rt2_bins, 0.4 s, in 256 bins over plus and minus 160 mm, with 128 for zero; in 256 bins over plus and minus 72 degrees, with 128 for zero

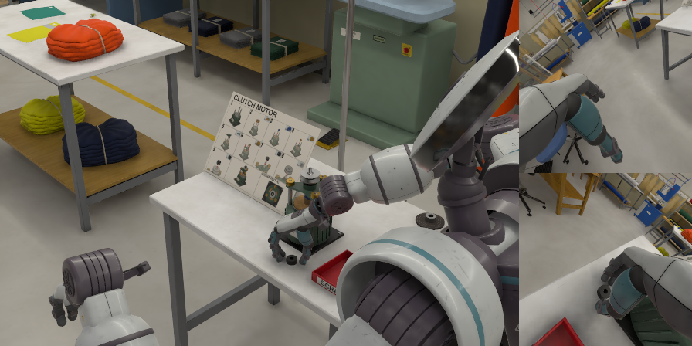R 730 -254 780, -1 -1 -100, 91 41 -1, 46, tips 21 25 153, 33 91 154, 10 91 154. L 634 436 1001, 0 0 -100, -100 0 0, 119, tips 21 14 152, 30 -130 154, 6 -130 154. Base. Camera -319 856 1924, 63 -60 -49, -69 -73 0

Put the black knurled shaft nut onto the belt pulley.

0 128 128 129 128 128 128 185 128 133 128 127 124 128 128 123 128 128 128 128 128 128 128 0 128 128 128 128 128 128 128 128 128 128 128 128
